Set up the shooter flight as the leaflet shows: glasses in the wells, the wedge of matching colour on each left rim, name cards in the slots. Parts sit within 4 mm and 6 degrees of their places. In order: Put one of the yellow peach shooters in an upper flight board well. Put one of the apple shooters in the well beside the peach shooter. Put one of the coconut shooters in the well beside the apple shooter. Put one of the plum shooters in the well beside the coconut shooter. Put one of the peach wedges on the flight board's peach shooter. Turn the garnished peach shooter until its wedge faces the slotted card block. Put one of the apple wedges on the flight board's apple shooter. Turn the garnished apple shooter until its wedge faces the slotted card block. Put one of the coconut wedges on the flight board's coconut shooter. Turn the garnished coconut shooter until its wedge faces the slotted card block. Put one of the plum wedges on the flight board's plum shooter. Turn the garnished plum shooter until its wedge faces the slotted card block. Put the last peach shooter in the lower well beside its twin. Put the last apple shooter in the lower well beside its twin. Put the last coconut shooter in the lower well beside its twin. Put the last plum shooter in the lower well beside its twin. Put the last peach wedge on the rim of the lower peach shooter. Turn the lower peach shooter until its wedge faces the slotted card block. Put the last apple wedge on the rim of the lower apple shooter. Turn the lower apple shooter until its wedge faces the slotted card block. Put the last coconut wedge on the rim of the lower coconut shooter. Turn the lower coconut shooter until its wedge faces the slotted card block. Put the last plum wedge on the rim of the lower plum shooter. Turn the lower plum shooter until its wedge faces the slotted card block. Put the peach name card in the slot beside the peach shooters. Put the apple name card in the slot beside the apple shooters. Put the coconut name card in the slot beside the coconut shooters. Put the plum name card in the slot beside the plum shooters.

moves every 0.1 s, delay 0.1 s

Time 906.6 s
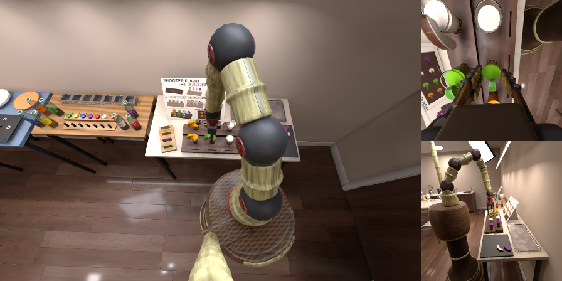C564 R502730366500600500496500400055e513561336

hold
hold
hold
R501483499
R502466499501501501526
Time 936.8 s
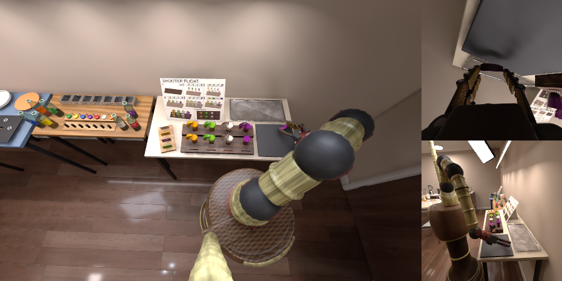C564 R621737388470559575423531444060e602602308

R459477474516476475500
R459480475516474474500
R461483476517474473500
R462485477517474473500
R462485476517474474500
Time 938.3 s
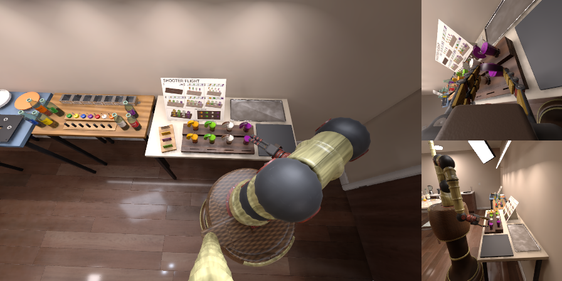C564 R568725356451551571562577487060e581589292

Re535498524
Re532495523
Re532494523
R499499499
hold
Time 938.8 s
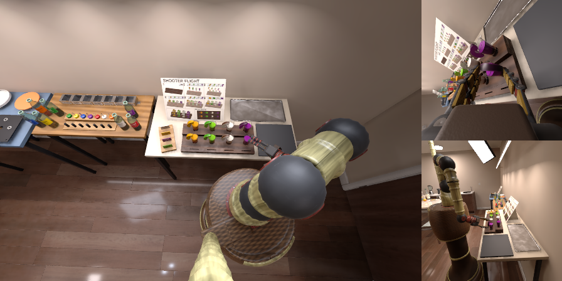C564 R568726356451551571562577487060e582590292

hold
hold
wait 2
R499498499501500500500e503500502
R498500499
R498503499501500500500
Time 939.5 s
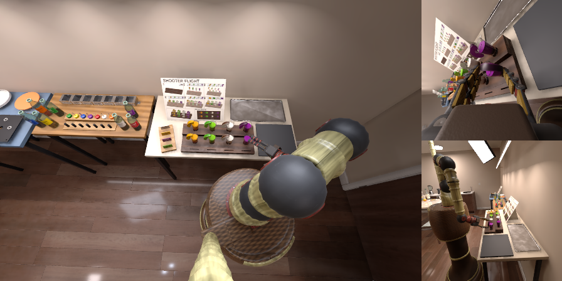C564 R568726356451550571562577488060e582590293

R497503500
R498502500
R498502499
R498501499
R498500499
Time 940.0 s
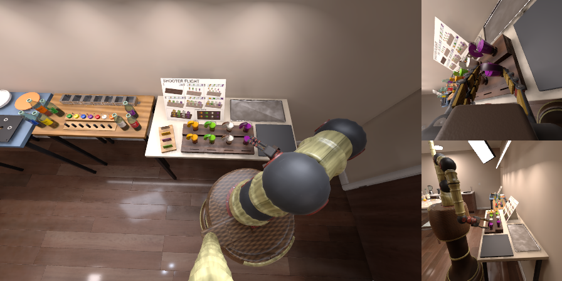C564 R567729356451550571562578488060e583592294

R498500499
R498501499
R498501499
R498501499
R499501499
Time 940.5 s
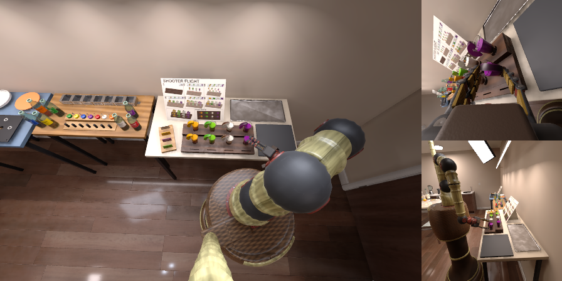C564 R566730356451550571562578488060e583593294

R499501499
R499502499
R499502499
R500501499
R499498499
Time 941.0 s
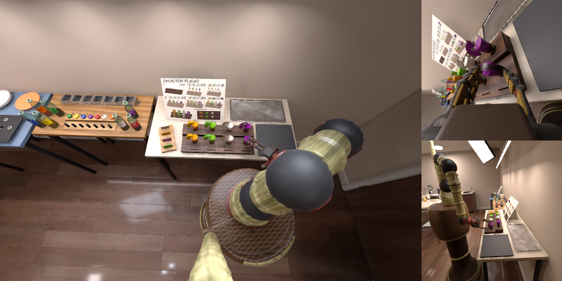C564 R566731357451550571562578489060e584595295

R499498499
hold
hold
hold
hold
R500499498501500501500
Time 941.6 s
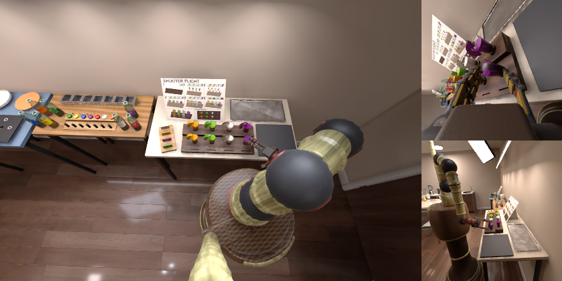C564 R566731357451550571562578488060e584595295

R499499498502500503500
R499499499502500503500
R499499499501500503521
hold
hold
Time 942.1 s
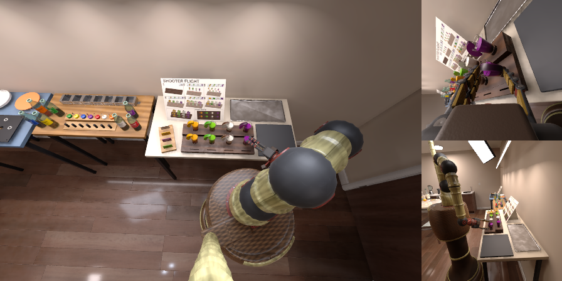C564 R566732356449546572558581490060e586597295

hold
hold
hold
hold
hold
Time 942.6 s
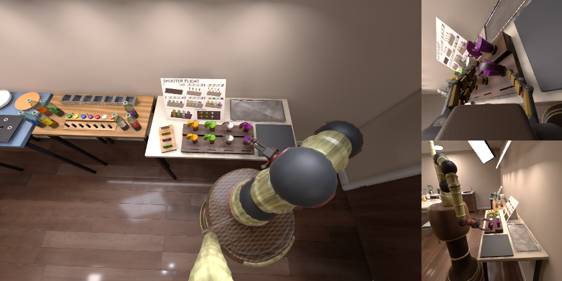C564 R566732356449546572558581490081e586597295

hold
hold
R500499499
hold
R500498499
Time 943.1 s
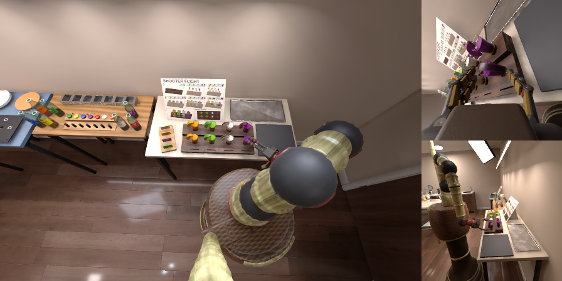C564 R566732356449546572558581490081e586597295

hold
Re513499508
Re514499508
Re510500506
R500498498e500500499
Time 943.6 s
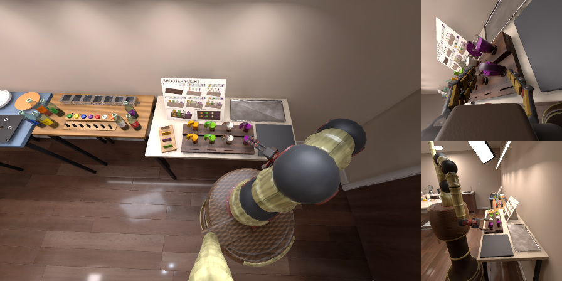C564 R566732357449546572558581490081e588597297

R503493492500499499500
R507488486500497497500
R506484488500490491500
R503481494499481485500
R500479499497473479500
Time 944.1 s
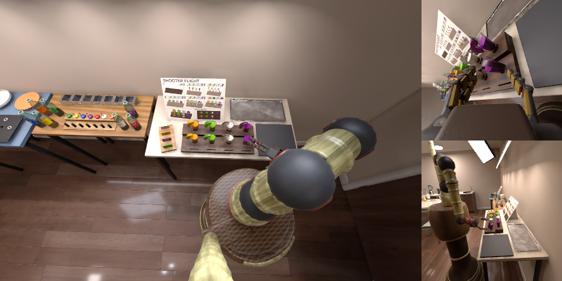C564 R568725353445553564569572499081e585587294

R498479501496469475500
R496480503497467474500
R495481505497466474483
R493485508497466473500
R492489511497467473500
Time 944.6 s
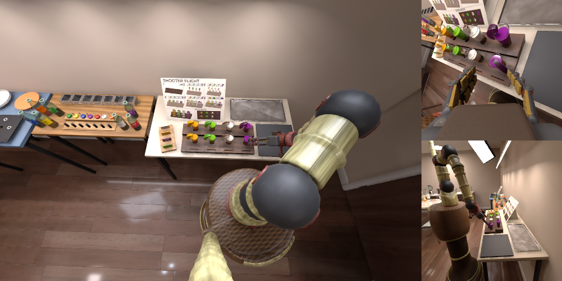C564 R567716355451583527583534544081e569567298

R490494512496467473500
R490497514497468474500
R489502515497469475500
R490505516498470476500
R491508512499477481500
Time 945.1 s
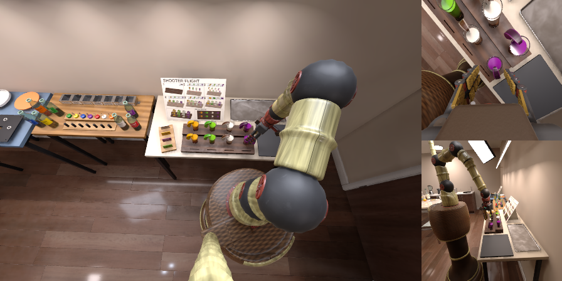C564 R562717362489599502552504586064e553559308

R494510506499485488500
R498509501500493494500
R500506499
R500503498
R500500499500500500500
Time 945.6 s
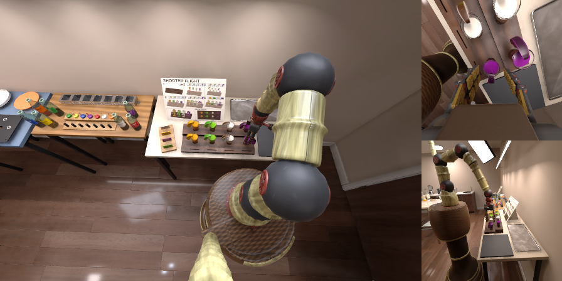C564 R561722364500600501539499592064e550561312

hold
R499499499
hold
hold
R499505498
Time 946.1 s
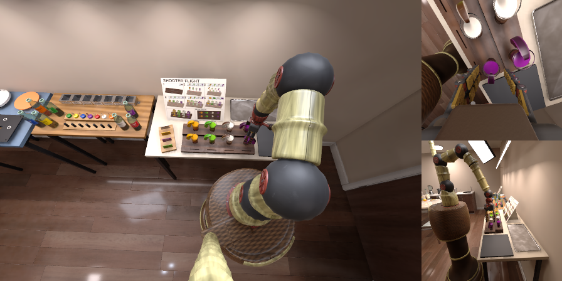C564 R561722364500600500539499592064e550562313

R498512498
R498516499
R499514500
R499509499
R500504498
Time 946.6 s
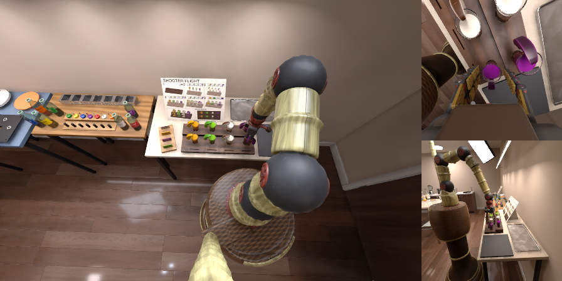C564 R560729364500600500539500592064e550567317

R500501498
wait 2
R499498499500500500478
hold
R500499499
hold
